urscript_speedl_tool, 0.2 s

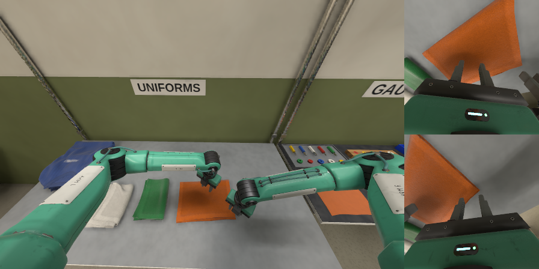R 154 680 254, -6 100 7, 80 9 -60, 35. L 25 662 361, -6 100 0, 80 5 -60, 37. Base. Head 0 40. Camera 1561, 0 64 76, 100 0 0

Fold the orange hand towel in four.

speedl(in_tool([0.012, -0.006, 0.012, 0.07, -0.05, -0.64]), a=5) # right
rq_move(175) # right
speedl(in_tool([0.146, 0.047, 0.012, 0.07, -0.06, -0.65]), a=5) # left
rq_move(169) # left
set_base([0.000, 0.000, 0.00])
set_head([0.00, 0.00])
